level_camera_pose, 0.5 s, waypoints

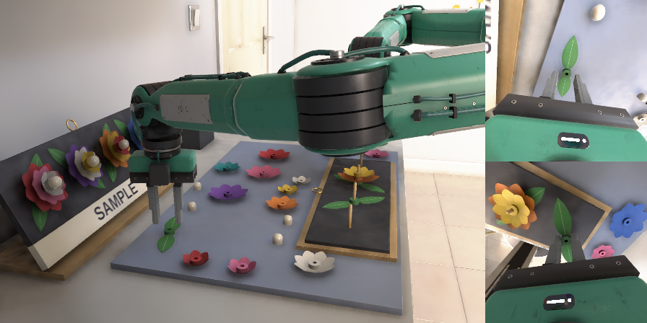R 281 325 1080, 0 100 0, -31 0 95, 18. L -144 371 779, 0 100 -1, 100 0 -4, 30. Base. Camera 418, -1 33 95, 100 2 0
R570581520500600500469500595018 L464593445500600499600500496030 B500500500

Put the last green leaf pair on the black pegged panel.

R570583520500600500469500595014 L464594445500600499600500496030
